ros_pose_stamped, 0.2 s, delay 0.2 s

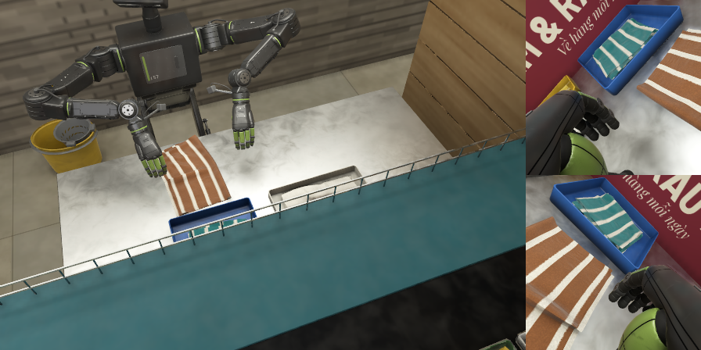R 476 -124 967, 3 2 -100, 98 19 3, 61, tips 15 8 124, 21 84 125, 4 84 125, -12 85 122, -27 86 109. L 482 178 989, 4 -1 -100, -96 29 -5, 51, tips 14 -14 124, 21 -80 125, 4 -80 125, -13 -80 122, -28 -83 110. Base. Camera 1592 -105 2164, -61 20 -77, 34 94 -2
right_pose: {position: {x: 0.4764, y: -0.1240, z: 0.9667}, orientation: {x: 0.637, y: 0.771, z: 0.016, w: 0.004}}
right_gripper: {position: 0.0614}
right_thumb: {thumb_x: 0.0153, thumb_y: 0.0077, thumb_z: 0.1244}
right_index: {index_x: 0.0208, index_y: 0.0840, index_z: 0.1254}
right_middle: {middle_x: 0.0040, middle_y: 0.0842, middle_z: 0.1254}
right_ring: {ring_x: -0.0122, ring_y: 0.0849, ring_z: 0.1219}
right_little: {little_x: -0.0272, little_y: 0.0859, little_z: 0.1092}
left_pose: {position: {x: 0.4821, y: 0.1781, z: 0.9891}, orientation: {x: -0.595, y: 0.803, z: -0.016, w: 0.016}}
left_gripper: {position: 0.0509}
left_thumb: {thumb_x: 0.0145, thumb_y: -0.0139, thumb_z: 0.1242}
left_index: {index_x: 0.0213, index_y: -0.0798, index_z: 0.1251}
left_middle: {middle_x: 0.0035, middle_y: -0.0798, middle_z: 0.1253}
left_ring: {ring_x: -0.0126, ring_y: -0.0805, ring_z: 0.1218}
left_little: {little_x: -0.0279, little_y: -0.0828, little_z: 0.1095}
base: {forward: 0.0000, left: 0.0000, turn_left: 0.000}

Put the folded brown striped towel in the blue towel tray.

right_pose: {position: {x: 0.4750, y: -0.1495, z: 0.9712}, orientation: {x: 0.552, y: 0.834, z: 0.016, w: 0.003}}
right_gripper: {position: 0.0503}
right_thumb: {thumb_x: 0.0153, thumb_y: 0.0137, thumb_z: 0.1244}
right_index: {index_x: 0.0207, index_y: 0.0800, index_z: 0.1254}
right_middle: {middle_x: 0.0040, middle_y: 0.0800, middle_z: 0.1254}
right_ring: {ring_x: -0.0121, ring_y: 0.0806, ring_z: 0.1219}
right_little: {little_x: -0.0273, little_y: 0.0826, little_z: 0.1092}
left_pose: {position: {x: 0.4689, y: 0.1517, z: 0.9773}, orientation: {x: -0.607, y: 0.795, z: -0.012, w: 0.009}}
left_gripper: {position: 0.0510}
left_thumb: {thumb_x: 0.0146, thumb_y: -0.0142, thumb_z: 0.1242}
left_index: {index_x: 0.0212, index_y: -0.0795, index_z: 0.1252}
left_middle: {middle_x: 0.0036, middle_y: -0.0791, middle_z: 0.1253}
left_ring: {ring_x: -0.0126, ring_y: -0.0799, ring_z: 0.1219}
left_little: {little_x: -0.0278, little_y: -0.0820, little_z: 0.1095}
